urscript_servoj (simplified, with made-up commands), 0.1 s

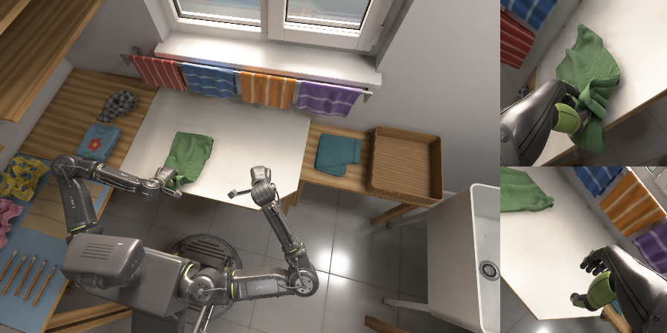R joints 104 74 -78 115 90 -76 24, 448 -292 936, 1 1 -100, 94 34 1, 50, tips 15 14 124, 21 79 125, 4 79 125, -12 80 122, -27 82 109. L joints 115 32 -108 131 67 -87 97, 404 105 826, 0 17 -98, -100 0 0, 0, tips 22 -47 119, 21 -66 124, 3 -48 126, -12 -48 122, -28 -86 110. Torso joints 231. Base. Camera 138 -409 1887, 36 16 -92, 25 -97 -7
right: servoj([1.8132, 1.2842, -1.3570, 1.9989, 1.5716, -1.3337, 0.4116])
right: rq_move(122)
right: set_thumb([0.015, 0.014, 0.124])
right: set_index([0.021, 0.079, 0.125])
right: set_middle([0.004, 0.079, 0.125])
right: set_ring([-0.012, 0.080, 0.122])
right: set_little([-0.027, 0.082, 0.109])
left: servoj([2.0035, 0.5563, -1.8858, 2.2805, 1.1712, -1.5110, 1.6870])
left: rq_move(255)
left: set_thumb([0.022, -0.047, 0.119])
left: set_index([0.021, -0.066, 0.124])
left: set_middle([0.003, -0.048, 0.126])
left: set_ring([-0.012, -0.048, 0.122])
left: set_little([-0.028, -0.086, 0.110])
set_torso([0.231])
set_base([0.000, 0.000, 0.0000])

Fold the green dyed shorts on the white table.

right: set_index([0.021, 0.080, 0.126])
right: set_middle([0.004, 0.080, 0.125])
left: servoj([2.0028, 0.5558, -1.8864, 2.2795, 1.1715, -1.5113, 1.6877])
left: rq_move(136)
left: set_thumb([0.015, -0.011, 0.125])
left: set_index([0.021, -0.089, 0.126])
left: set_middle([0.004, -0.085, 0.128])
left: set_ring([-0.014, -0.089, 0.124])
left: set_little([-0.027, -0.093, 0.108])
